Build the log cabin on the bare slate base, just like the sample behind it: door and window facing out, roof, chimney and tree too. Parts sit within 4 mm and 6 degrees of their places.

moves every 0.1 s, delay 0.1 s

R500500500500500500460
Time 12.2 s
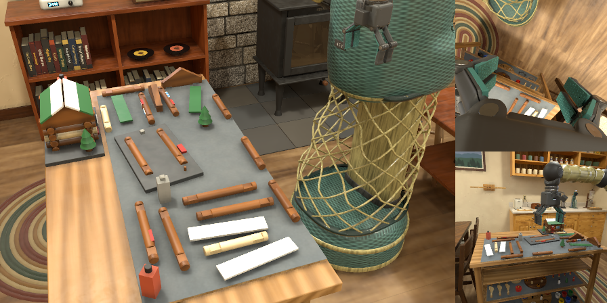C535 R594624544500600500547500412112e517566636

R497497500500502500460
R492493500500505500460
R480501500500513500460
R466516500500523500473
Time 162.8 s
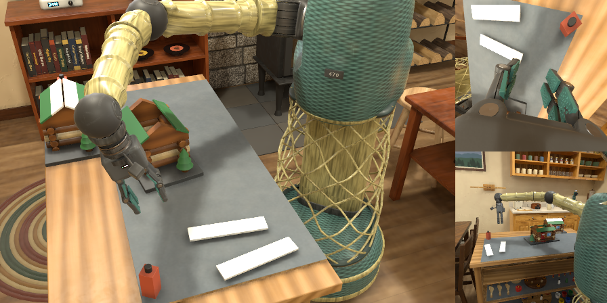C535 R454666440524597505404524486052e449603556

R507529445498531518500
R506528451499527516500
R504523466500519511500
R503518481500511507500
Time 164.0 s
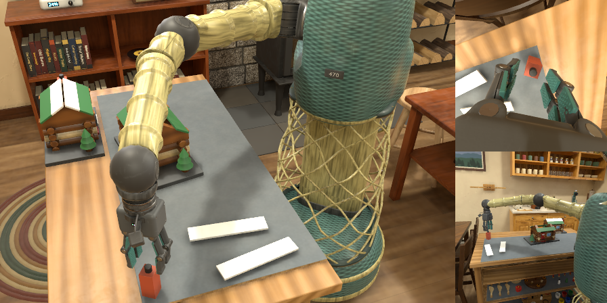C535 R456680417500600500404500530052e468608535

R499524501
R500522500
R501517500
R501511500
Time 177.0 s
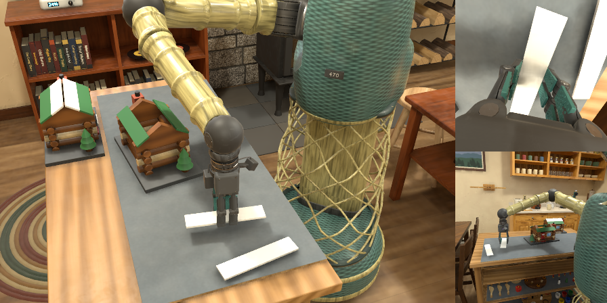C535 R494688466500600503511503401043e443596568

R467461539507518501500
R463467543508520500500e480488542
R460471545508521499500
R459476546509522499500
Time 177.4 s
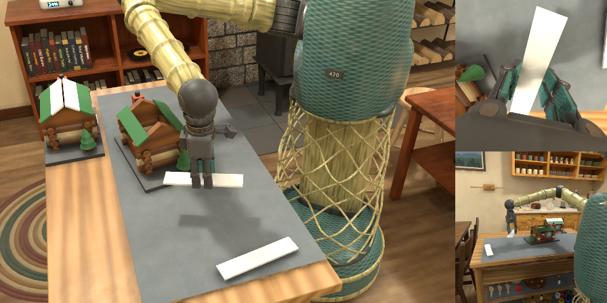C535 R479673485502599512482512402043e434590587

R459478548509522498500
R460481548509522497500
R459482548508523497500
R458484549508523496500
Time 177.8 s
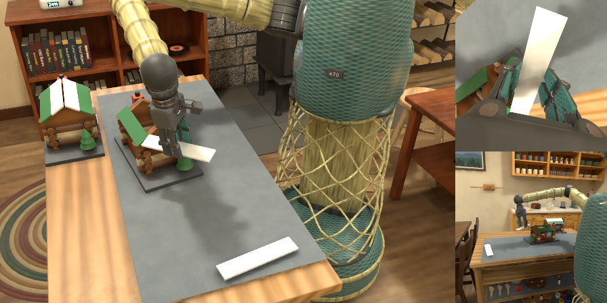C535 R461664506513597521452524416043e427590610

R458485550508523496500
R459488550508524495500e488518555
R460490549507524494500
R461494548506522494500
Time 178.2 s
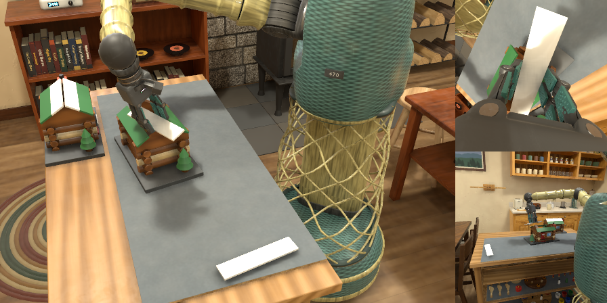C535 R446659526527594523431535437043e423594629

R466498544505520495500
R478505533504514496500
R490510520503508498500
R497508508502504499500
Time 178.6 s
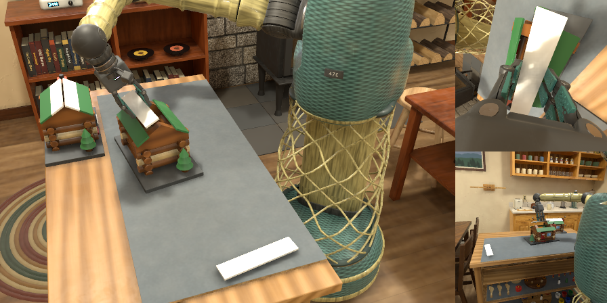C535 R434661544539590520420544459043e421605651

hold
hold
hold
hold
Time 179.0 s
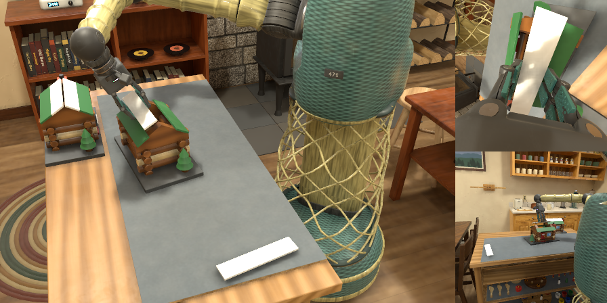C535 R434661544540590520420545460043e421605652

hold
R502505501500500501500
R505508502499500501500
R506508502
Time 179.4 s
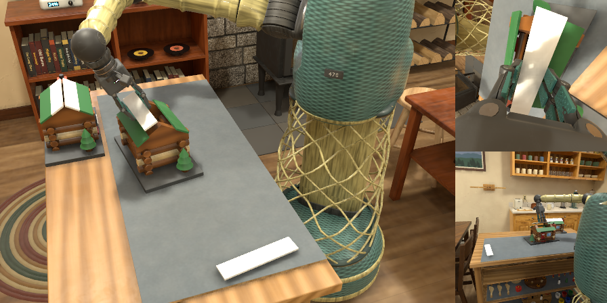C535 R435663544539590519419544460043e421606653

R505506502
R504506502
R504505501
hold
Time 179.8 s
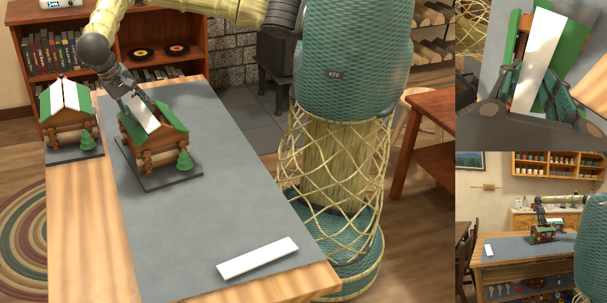C535 R436666545539590519419544460043e421607653

hold
R501501500
R500501500
hold
hold
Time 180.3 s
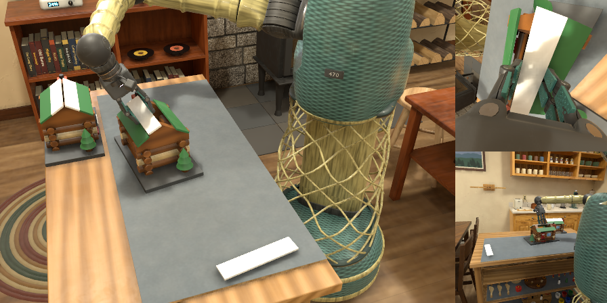C535 R436666545540590519419544460043e421607653

hold
R501500500500500501510
R501500500500500501508
R501500500
hold
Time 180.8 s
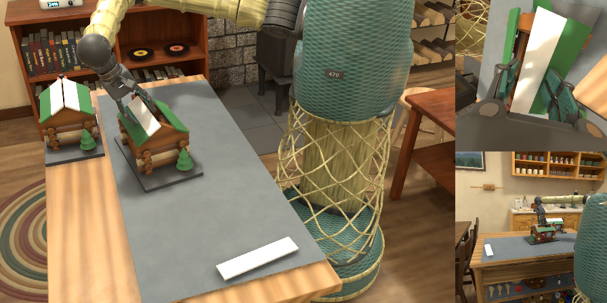C535 R436667545539590519419543460051e421607653

R500495499500501500500
R499486496
R504479487499504501500
R514476472499510503500
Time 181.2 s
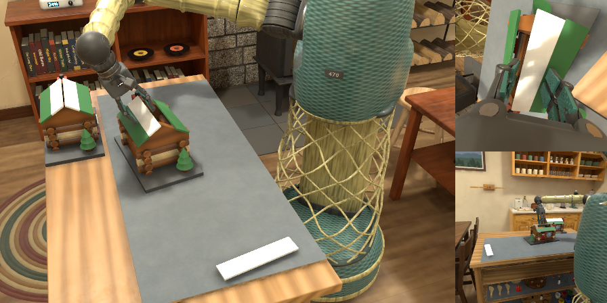C535 R436664545539590519419543461051e421606653

R524480460499515505500
R533490452498519506500
R539500449498521506500
R540506450498522506500e505483463
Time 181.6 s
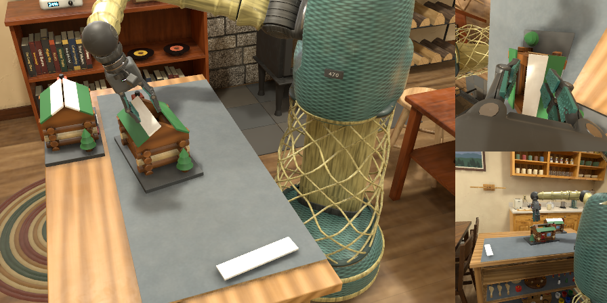C535 R446656525535593508408536482051e423595638

R539509450498522506500e506485461
R539512451499521505500e509482457
R540513452500521505513
R540515452500521506500
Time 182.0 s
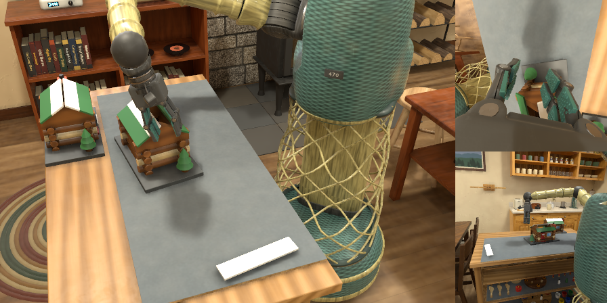C535 R463661503527596498405528513051e427587618

R540516452500521506500
R540517453501521506500
R540518453501521505500
R540518453501520505500
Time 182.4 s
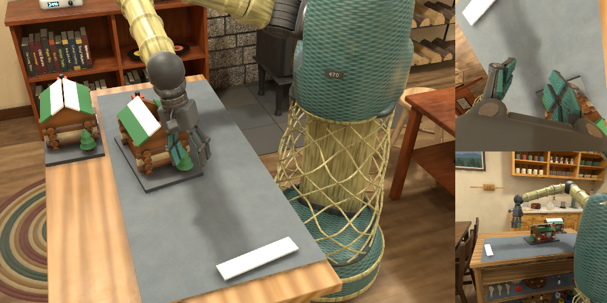C535 R480668482517598493412518543064e437578592

R540519454502520505500
R539519454503521505500
R539520454503521505500
R539521454503520505500
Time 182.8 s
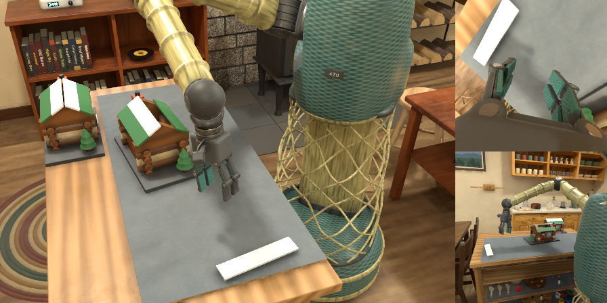C535 R496676461508600494428510569064e455573564

R538521457503519504500
R535521460503518503500
R527519468503514503500
R519516478502510502500
